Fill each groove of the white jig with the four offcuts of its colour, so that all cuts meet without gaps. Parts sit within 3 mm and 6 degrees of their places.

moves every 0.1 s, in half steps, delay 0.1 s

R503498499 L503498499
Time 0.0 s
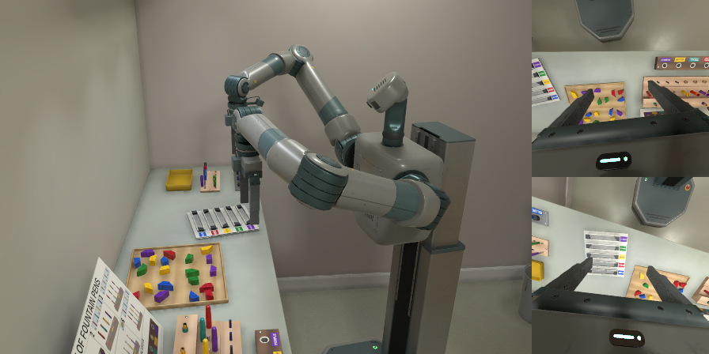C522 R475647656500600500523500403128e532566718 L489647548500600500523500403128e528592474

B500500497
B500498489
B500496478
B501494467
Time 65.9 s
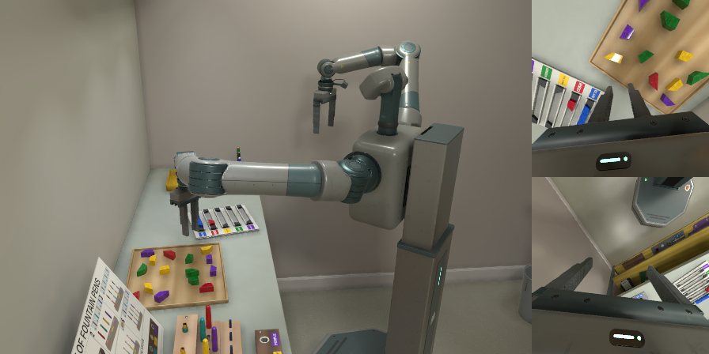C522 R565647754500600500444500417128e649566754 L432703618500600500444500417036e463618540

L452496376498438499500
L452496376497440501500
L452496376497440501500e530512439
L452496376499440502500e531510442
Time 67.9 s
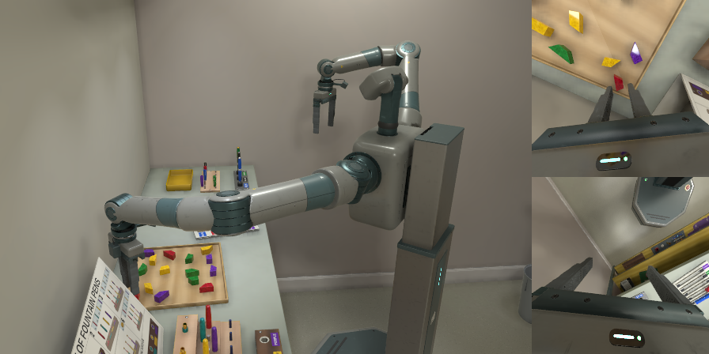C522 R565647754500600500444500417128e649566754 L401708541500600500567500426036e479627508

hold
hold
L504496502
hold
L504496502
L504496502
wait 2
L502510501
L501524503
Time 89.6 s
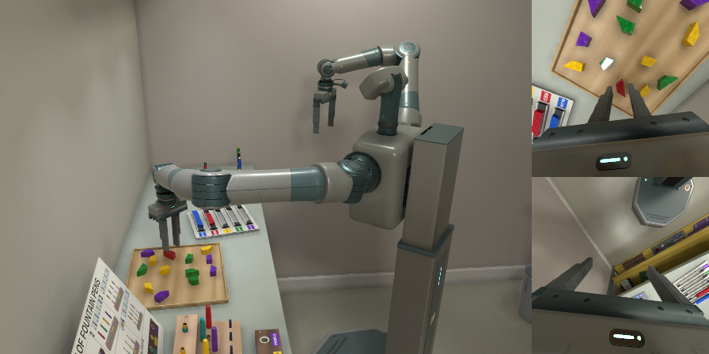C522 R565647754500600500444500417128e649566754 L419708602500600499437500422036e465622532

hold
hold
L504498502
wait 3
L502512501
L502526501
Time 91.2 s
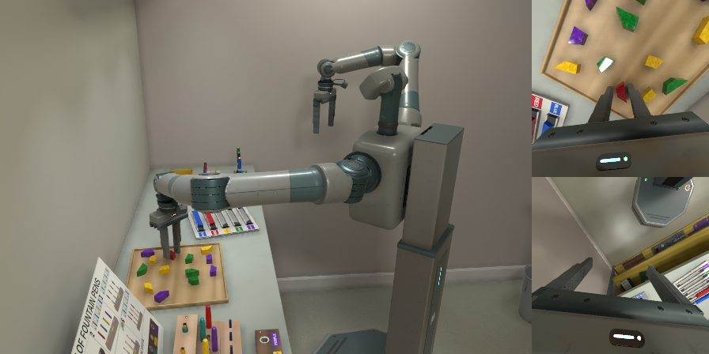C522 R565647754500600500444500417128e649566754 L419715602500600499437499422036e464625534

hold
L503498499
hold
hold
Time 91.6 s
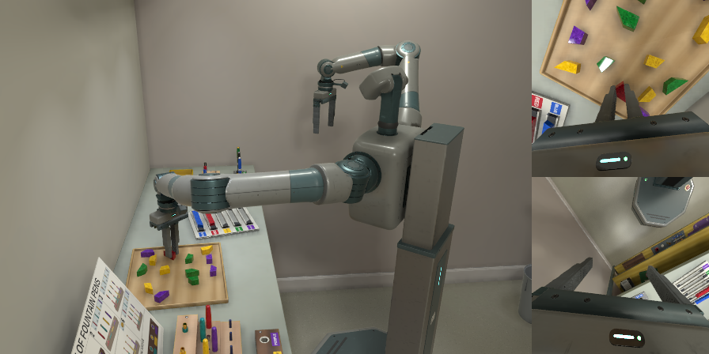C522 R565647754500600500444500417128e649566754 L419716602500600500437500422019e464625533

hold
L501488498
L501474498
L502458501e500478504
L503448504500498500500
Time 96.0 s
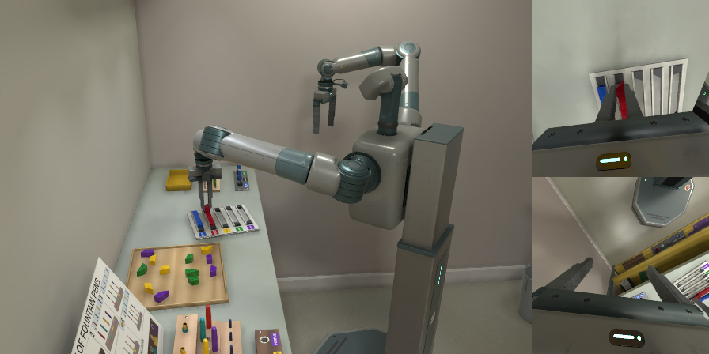C522 R565647754500600500444500417128e649566754 L440709683500600500596500530019e462614605

L503516495
L502518496
L501518498
L501514498
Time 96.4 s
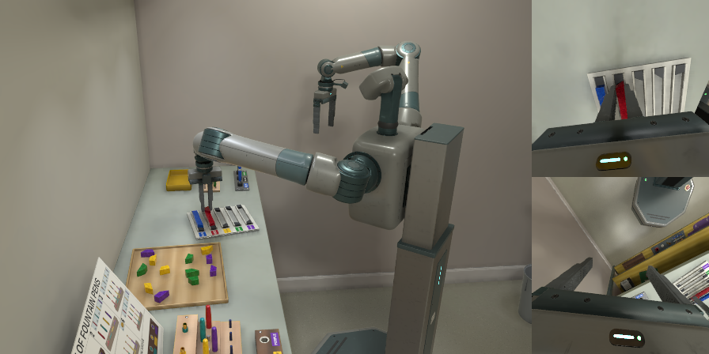C522 R565647754500600500444500417128e649566754 L440712683500600500596500530019e462616605

hold
hold
hold
hold
hold
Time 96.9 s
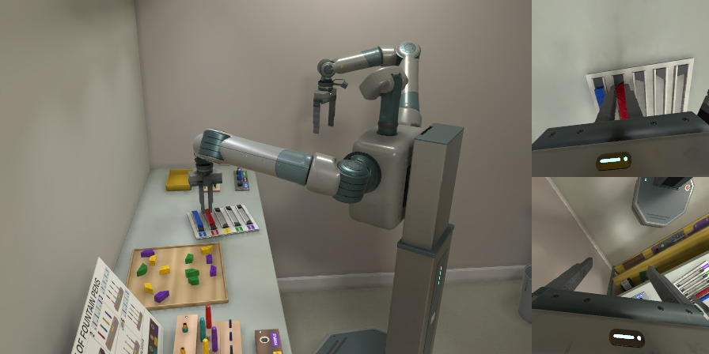C522 R565647754500600500444500417128e649566754 L440714683500600500596500530019e462617605

L500498496
hold
hold
hold
L499500497500498500517
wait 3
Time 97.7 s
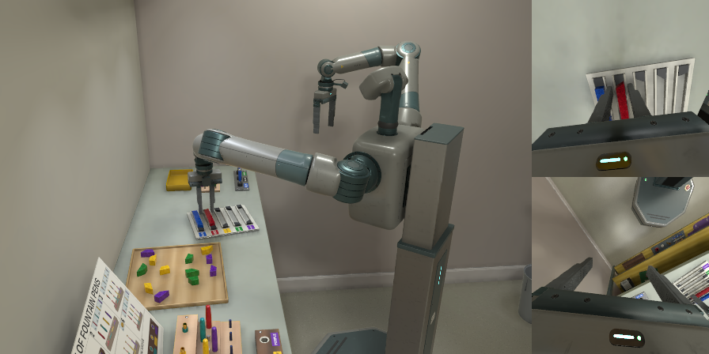C522 R565647754500600500444500417128e649566754 L440714682500600500595500530036e462617605

L502494496
L502478496
L500460496
L494452481502502501500
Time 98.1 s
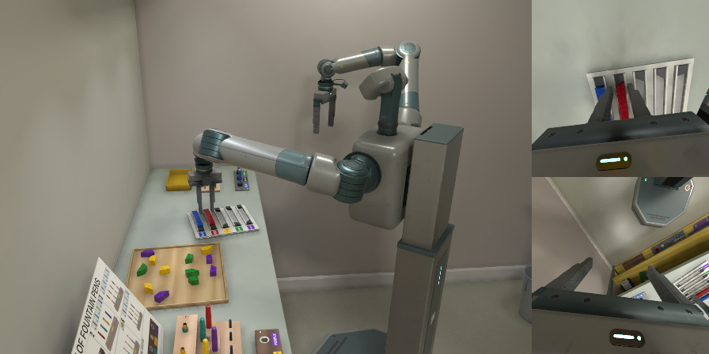C522 R565647754500600500444500417128e649566754 L440712682500600500595500530036e462616605

L486458460500504500500
L476468430500506500500
L465474407500506500500
L457482388500508500500e486486406
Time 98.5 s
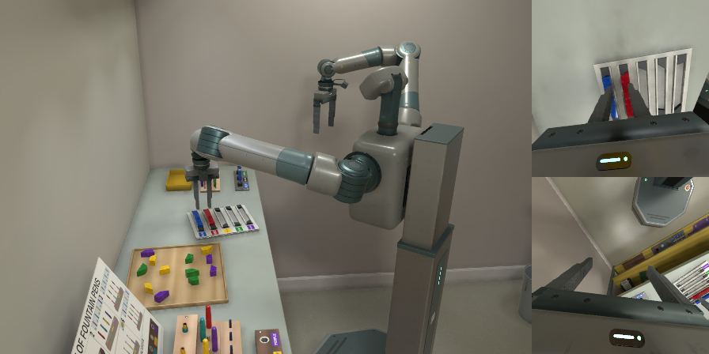C522 R565647755500600500444500417128e649566754 L437706675500600500596500528036e461612599

L452486376500508500500
L450490371500510500500
L451492369500510500500
L449494368500510500500
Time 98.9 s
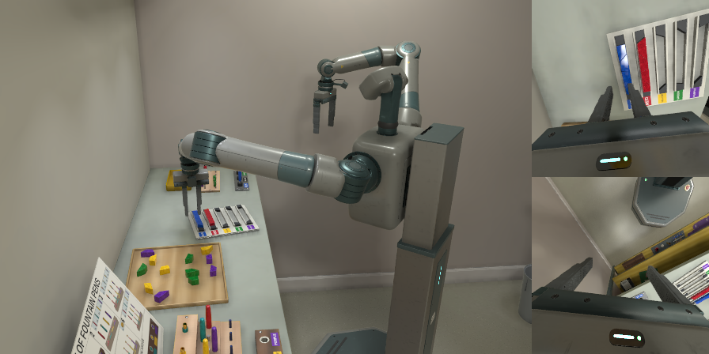C522 R565647754500600500444500417128e649566754 L429704655500600500597500523036e459610581

L449496368498510499500e504504402
L449496368498510499500
L451496369498508499500
L450494371500508500500
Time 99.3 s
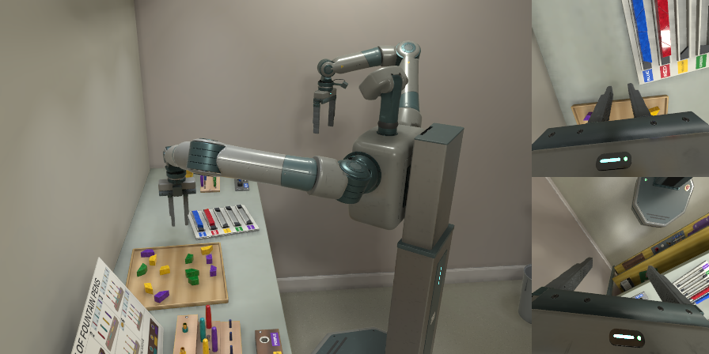C522 R565647754500600500444500417128e649566754 L420703633500600500598500517036e459611563

L451496369500508500500
L450498371500510500500
L452500372499510502500e516532421
L456504385497508501500
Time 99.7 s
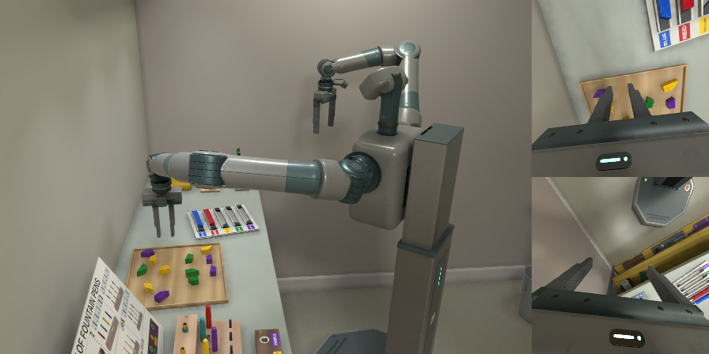C522 R565647754500600500444500417128e649566754 L412703611500600501599500512036e461614546

L464508402497506501500
L474514427497506501500
L482518451500504500500
L493520474
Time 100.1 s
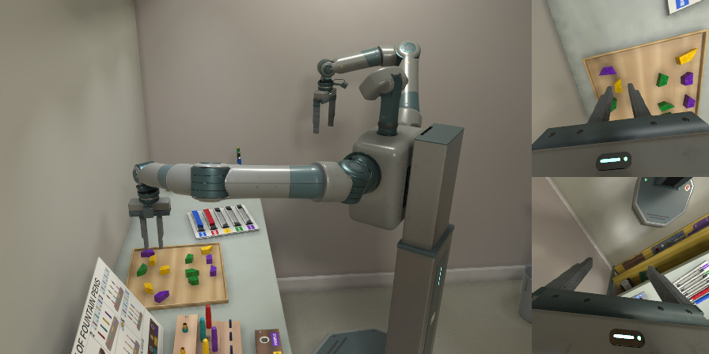C522 R565647754500600500444500417128e649566754 L405705595500600500600500508036e464618536

L497518487
hold
hold
L502500501
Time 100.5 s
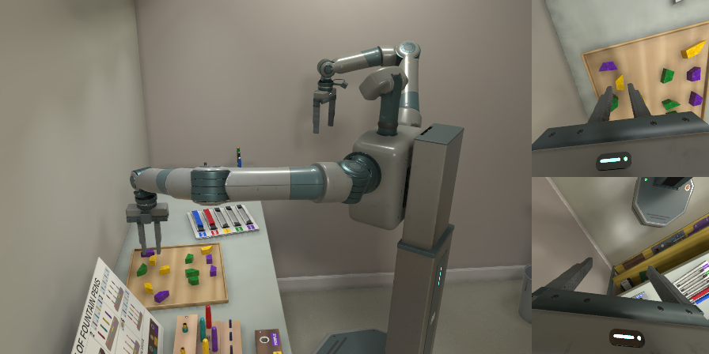C522 R565647754500600500444500417128e649566754 L405708593500600500600500508036e464620535

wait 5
L504496502
hold
hold
hold
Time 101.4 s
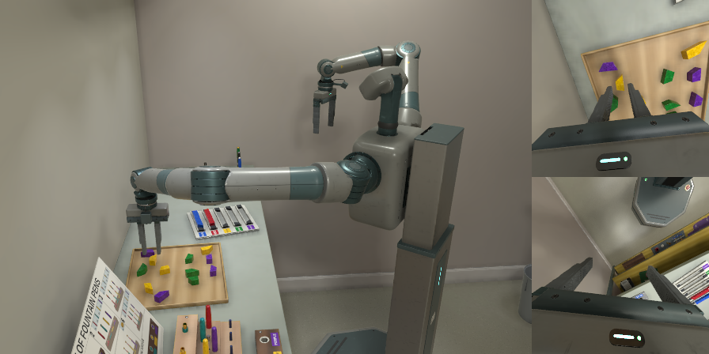C522 R565647754500600500444500417128e649566754 L405708593500600500600500508036e464620535

L502512501
L502526501
L502538501
L502536501
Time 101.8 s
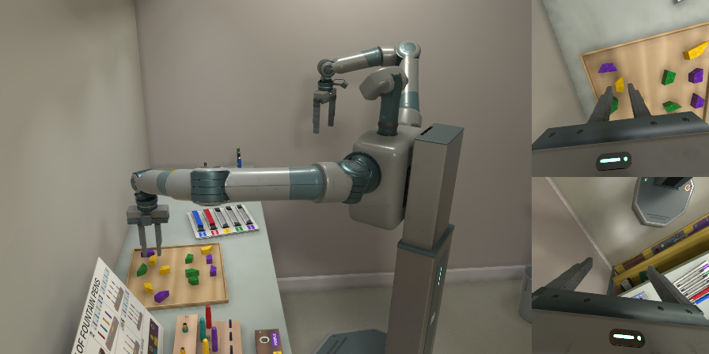C522 R565647754500600500444500417128e649566754 L405711593500600500600500508036e464621536

L502526501
L503514499
hold
hold
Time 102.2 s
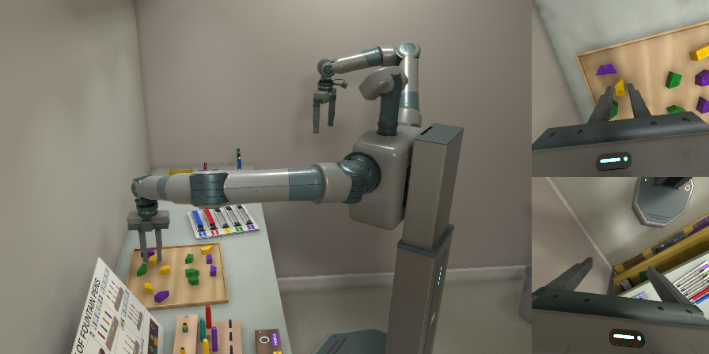C522 R565647754500600500444500417128e649566754 L405715594500600500600500508036e463623536

hold
L502498501500500500464
hold
hold
hold
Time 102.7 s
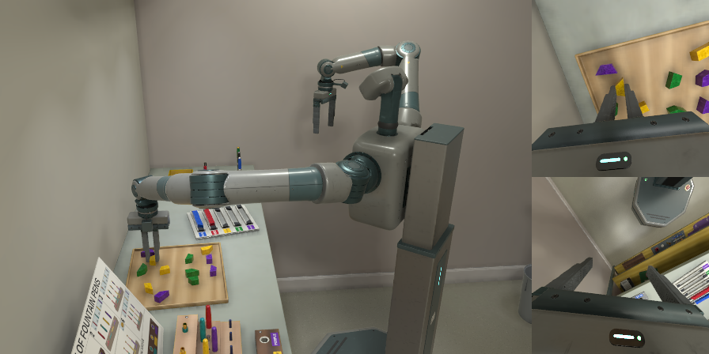C522 R565647754500600500444500417128e649566754 L405715594500600500600500508019e463623536

hold
L501498498
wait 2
L503498499
L503496499
L503488499
L503474499
L502458501
L504448502499502502500
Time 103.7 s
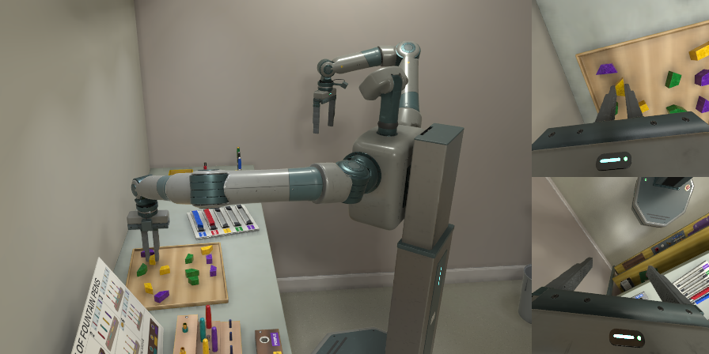C522 R565647754500600500444500417128e649566754 L405714593500600500600500508019e463623536

L511454510500512500500
L519464520500526500500
L532476538500544500500e498482513
L542482552500562500500
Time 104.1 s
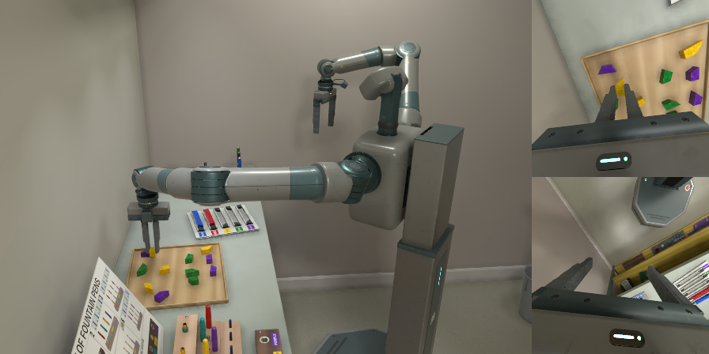C522 R565647754500600500444500417128e649566754 L406707595500600500600500502019e464620535

L551484563500574500500
L556488568500582500500
L560490572500586500500
L560492574501588498500
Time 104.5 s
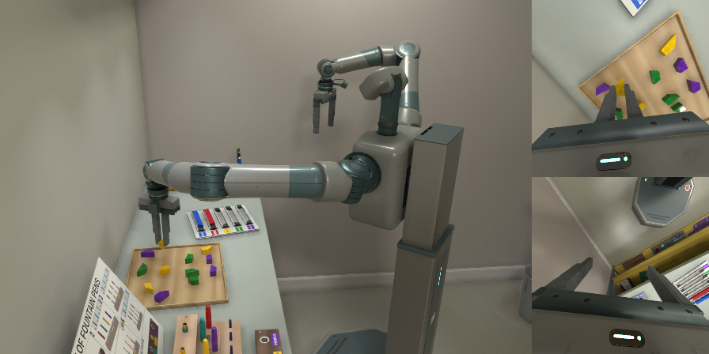C522 R565647754500600500444500417128e649566754 L413704605500600500593500463019e463618538

L560494574501588498500e487490545
L560494574501588498500e488492543
L560494574500590500500e488490547
L560494574500590500500
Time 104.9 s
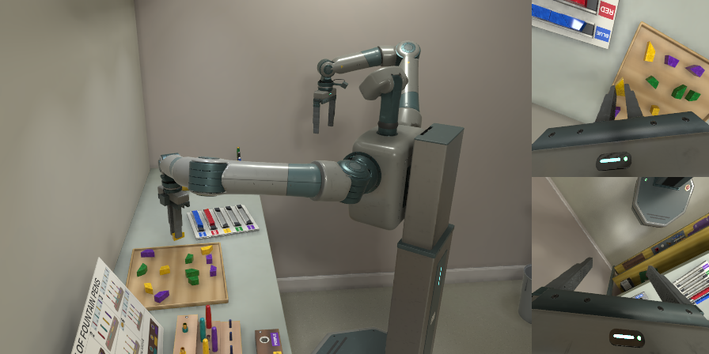C522 R565647754500600500444500417128e649566754 L422704616500600500567500426019e462617544

L560496574500588500500
L560496574500588500500
L559496571500588500500
L560496572501588498500
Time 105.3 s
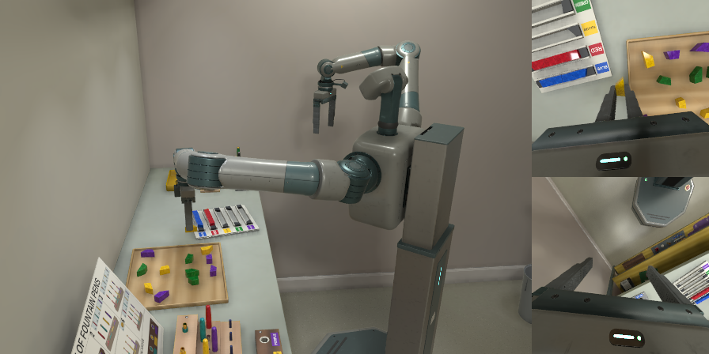C522 R565647754500600500444500417128e649566754 L431703628500600500521500402019e460616551

L560496572501588498500e491498560
L560496574501588498500e492492565
L560496574502588501500
L558496573502588501500
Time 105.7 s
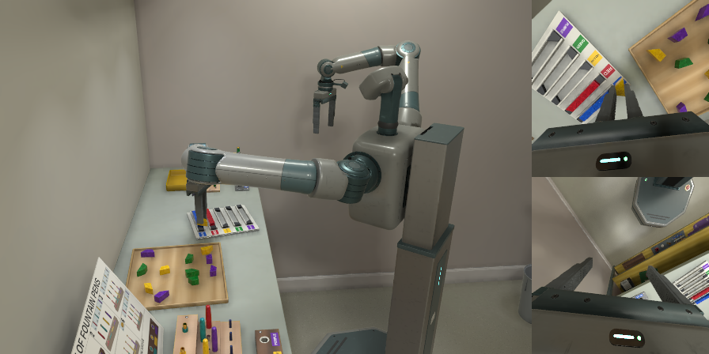C522 R565647754500600500444500417128e649566754 L442703642500600500463500407019e458615561

L559498571500588500500
L557500570500588500500
L553502564500580500500
L544504555502568501500
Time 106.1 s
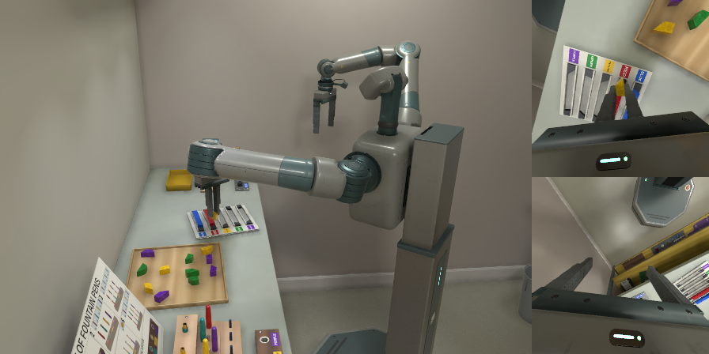C522 R565647754500600500444500417128e649566754 L451702653500600500426500433019e457616572

L533506541502548501500e500506545
L523512525500532500500e501504534
L512514512500518500500
L505514503
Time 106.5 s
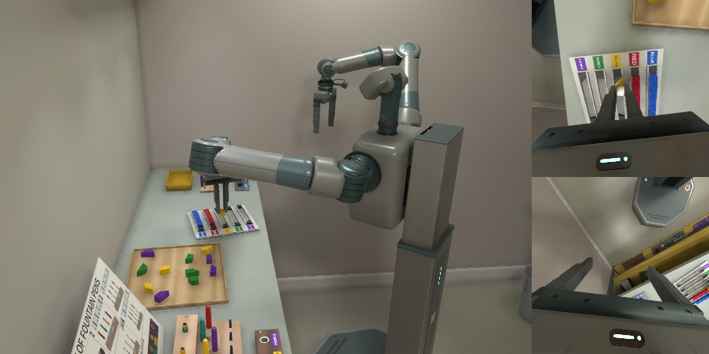C522 R565647754500600500444500417128e649566754 L458704663500600500406500466019e457616580

hold
L501504498
hold
hold
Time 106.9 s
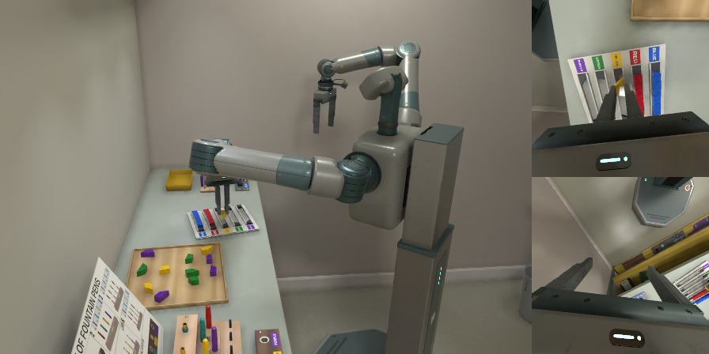C522 R565647754500600500444500417128e649566754 L459706664500600500405500470019e457617581

hold
hold
hold
L500498496
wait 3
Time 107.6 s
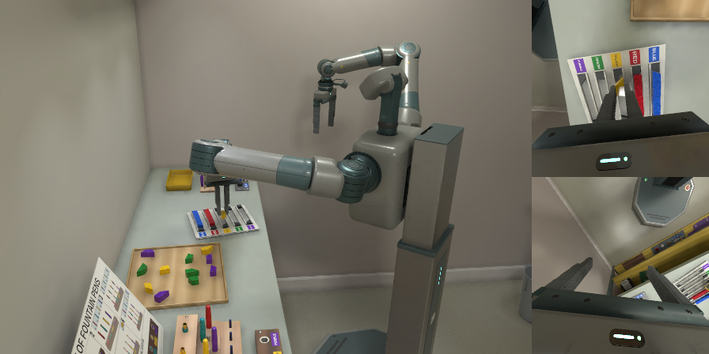C522 R565647754500600500444500417128e649566754 L458706663500600500405500470019e457617581

hold
L503506499
L503516499
L503526499
L501528498
L501528498
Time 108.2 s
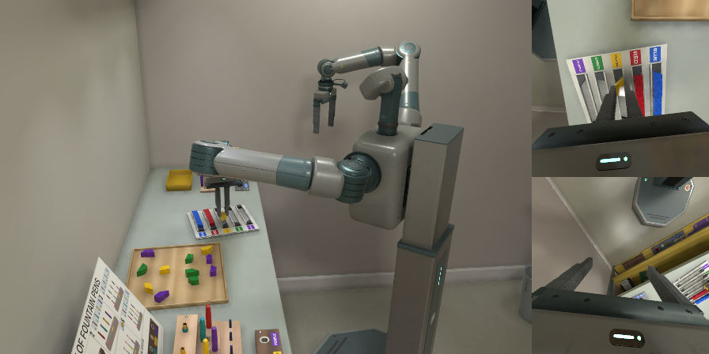C522 R565647754500600500444500417128e649566754 L459708663500600500405500470019e457619581

L502524496
L503518495
L503512495
L503506495
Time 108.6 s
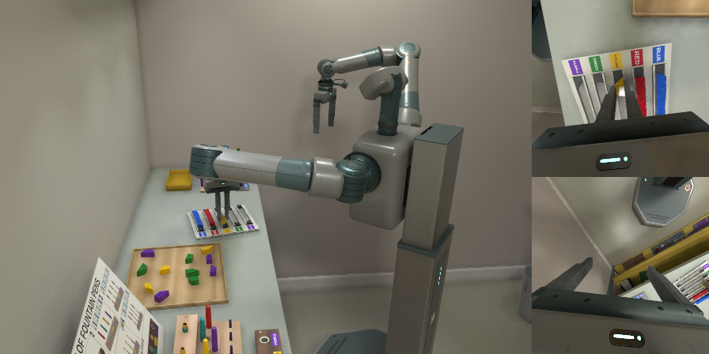C522 R565647754500600500444500417128e649566754 L459713663500600500405500470019e457621582

hold
hold
hold
L501500498500500500517
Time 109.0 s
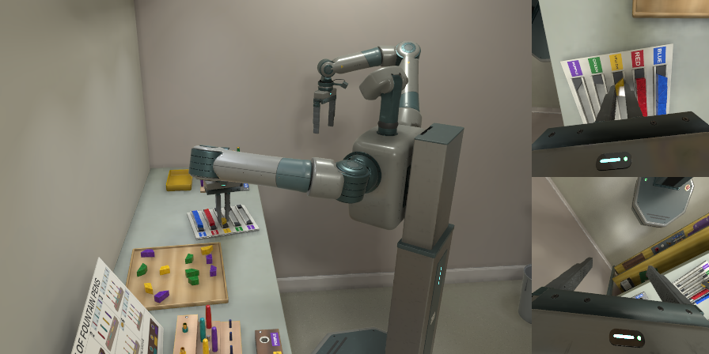C522 R565647754500600500444500417128e649566754 L459714663500600500405500470019e457622581

hold
hold
hold
L501494498
L501478498
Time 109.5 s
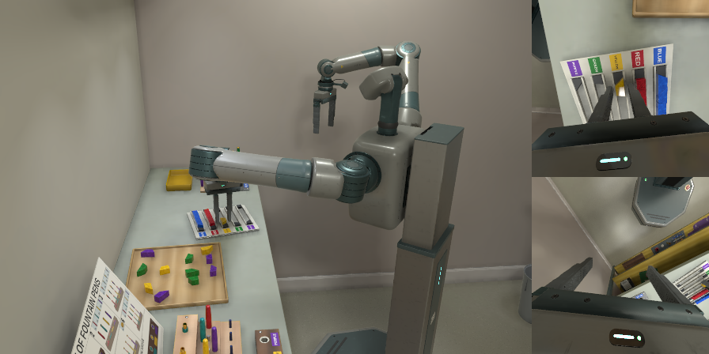C522 R565647754500600500444500417128e649566754 L459714663500600500405500470036e457622581

L500462496500498500500
L495456484500490500500
L489462468500476500500
L479472447500458500500e501480452
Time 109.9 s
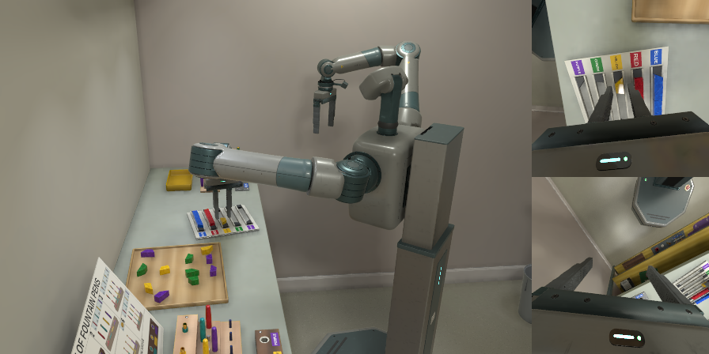C522 R565647754500600500444500417128e649566754 L458708662500600500406500467036e457620580

L470478430500442500500
L464482415500430500500
L459486406500422500500
L459490402500418500500
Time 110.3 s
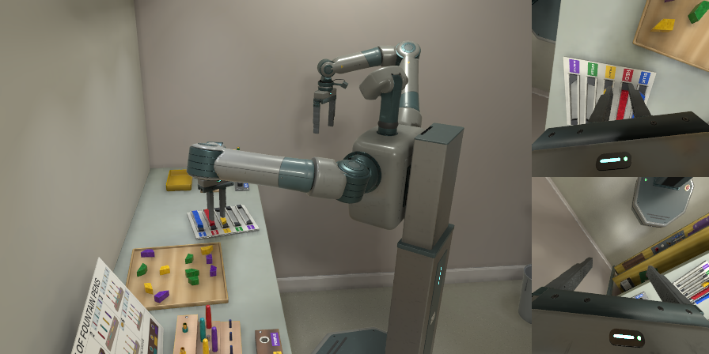C522 R565647754500600500444500417128e649566754 L454705652500600500419500442036e457617570

L457490401500418500500
L458492399500418500500e515496414
L458494399500418500500
L457494401500416500500
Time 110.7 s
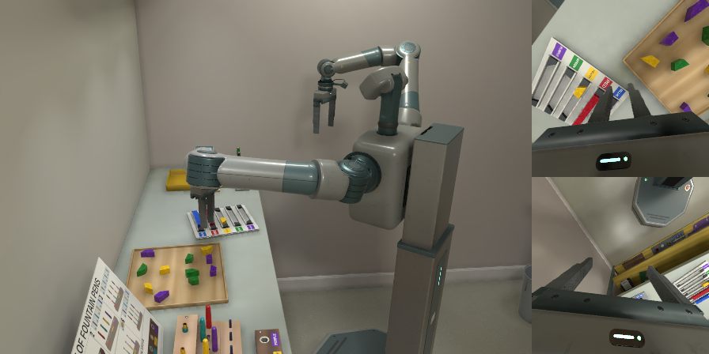C522 R565647754500600500444500417128e649566754 L446704634500600500460500408036e459617554

L457496401500416500500
L457496401500416500500
L457496401500418500500
L457496401500418500500e525504435
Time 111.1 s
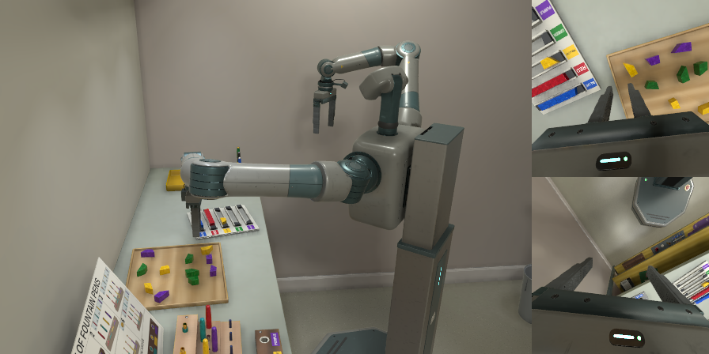C522 R565647754500600500444500417128e649566754 L438703617500600500509500400036e463618539

L457496401498418499500e526506437
L459496402498416499500e527508440
L459496402499416502500e529512441
L459498402499416502500
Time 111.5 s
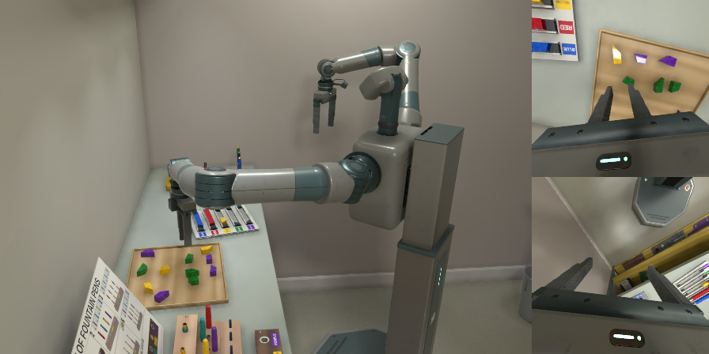C522 R565647754500600500444500417128e649566754 L431703601501600500554500416036e468619527

L457496401499418502500
L457496401500418500500
L457498401500418500500
L456498403500416500500
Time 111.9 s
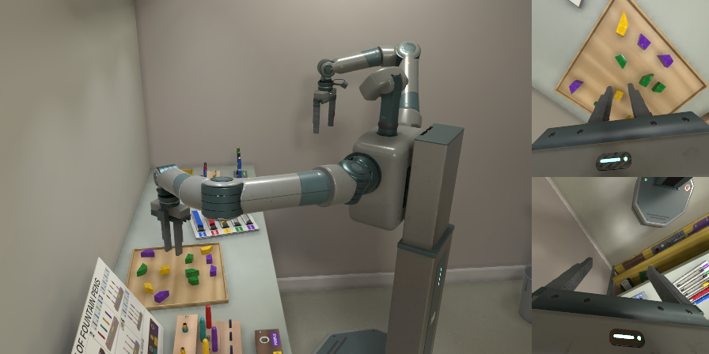C522 R565647754500600500444500417128e649566754 L424703584500600500587500452036e473622517

L458500404497416501500e519510469
L459502402497416501500e518508473
L460504405499420502500e516504477
L463506413499428502500e514506480
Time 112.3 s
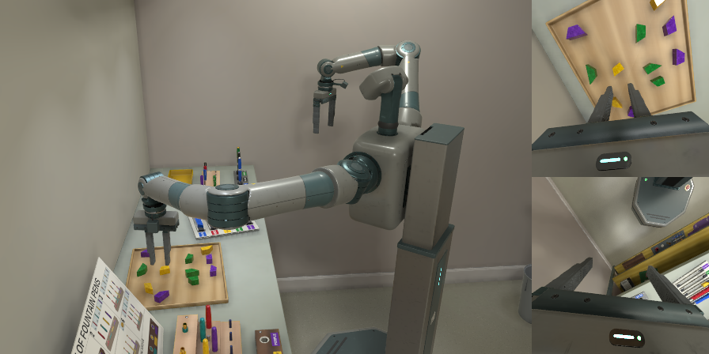C522 R565647754500600500444500417128e649566754 L416703567500600500600500499036e477624511

L469508427499438502500
L477512446500454500500
L486514464500468500500
L493516479
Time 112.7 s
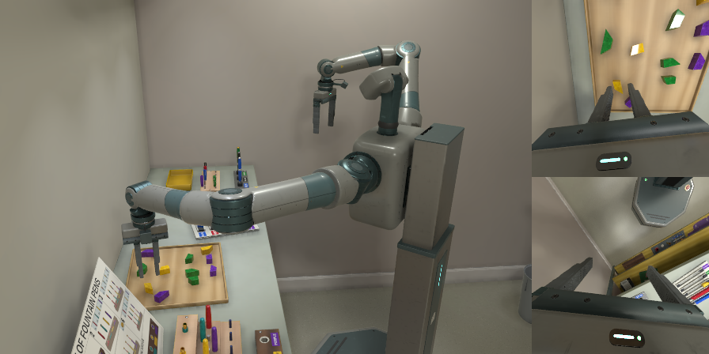C522 R565647754500600500444500417128e649566754 L411705556500600500595500531036e480625507

L498514490
L502510496
L502504501499500502500
hold
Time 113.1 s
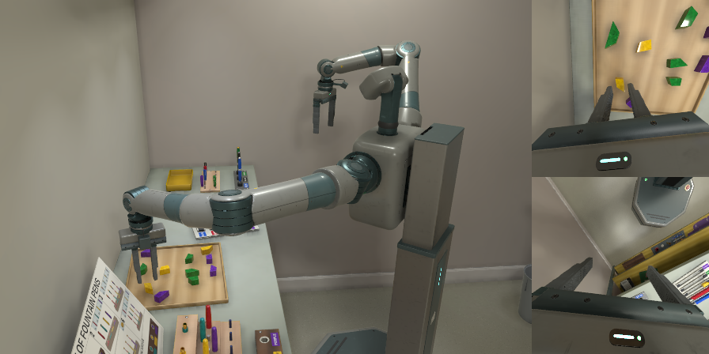C522 R565647754500600500444500417128e649566754 L410708554500600500593499538036e480626507

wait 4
L504496502
hold
L504496502
hold
hold
L502512501
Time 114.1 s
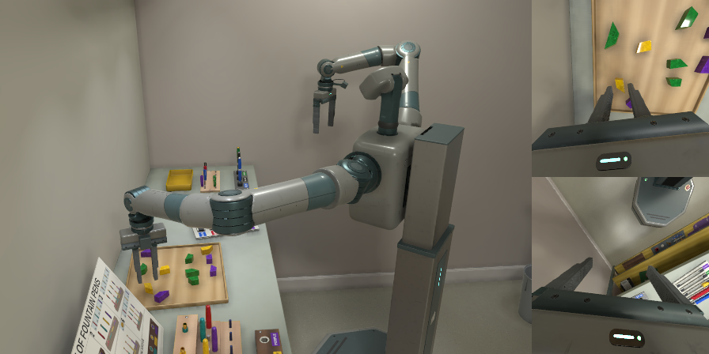C522 R565647754500600500444500417128e649566754 L410708554500600500593500538036e480626507

L503526499
L503536499
L503536499
L502526501
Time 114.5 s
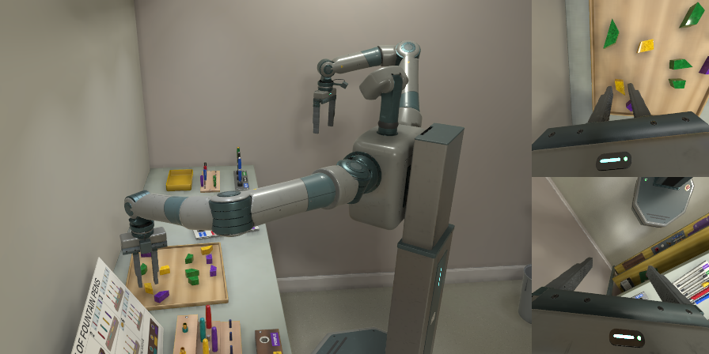C522 R565647754500600500444500417128e649566754 L410712554500600500593500538036e480627507

L502514501
hold
hold
hold
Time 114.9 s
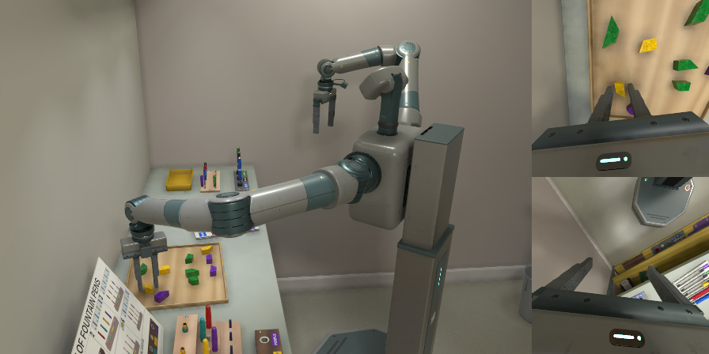C522 R565647754500600500444500417128e649566754 L410715554500600500593500538036e479628508

L503498499500500500464
hold
hold
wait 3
L504486502
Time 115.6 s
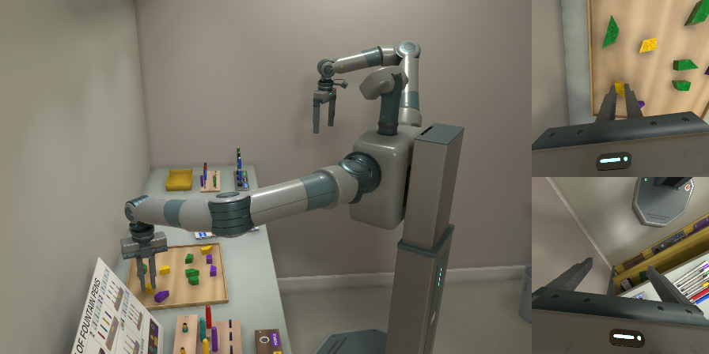C522 R565647754500600500444500417128e649566754 L410715554500600500593500538019e479628508

L504474502
L502458501
L504448502500502500500
L508452515500512500500
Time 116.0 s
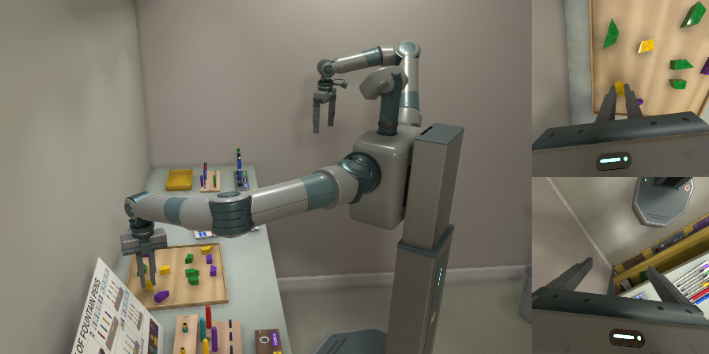C522 R565647754500600500444500417128e649566754 L410712554500600500593500538019e480628507

L515464532500524500500
L525478554500542500500
L531482573500556500500e484482523
L537486587500570500500
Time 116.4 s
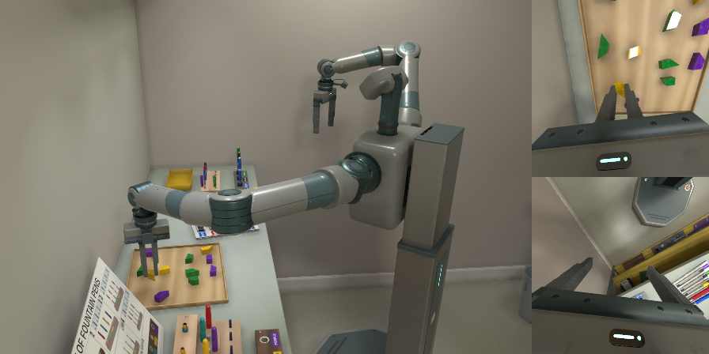C522 R565647754500600500444500417128e649566754 L412706560500600500597500523019e479626508

L541488598500578500500
L545490603500582500500
L546492605501582498500
L545492604501582498500
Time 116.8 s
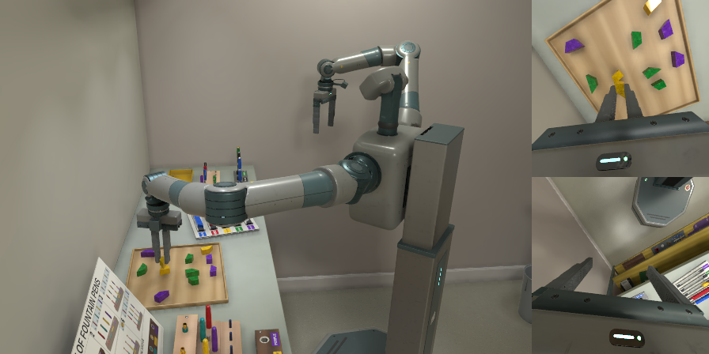C522 R565647754500600500444500417128e649566754 L419704576499600500597501478019e476623513

L544494606501582498500e467478557
L544494606500584500500
L545494604500584500500
L545494604500584500500
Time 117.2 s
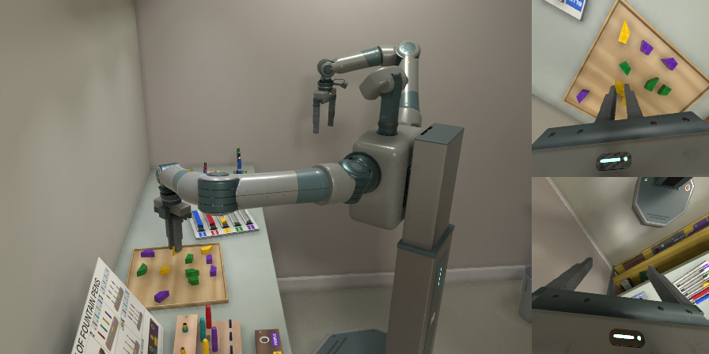C522 R565647754500600500444500417128e649566754 L425704592500600500579500439019e471620522

L545496604501582498500
L545496604501582498500
L545496604502582501500e471484582
L545496604502584501500e472488584
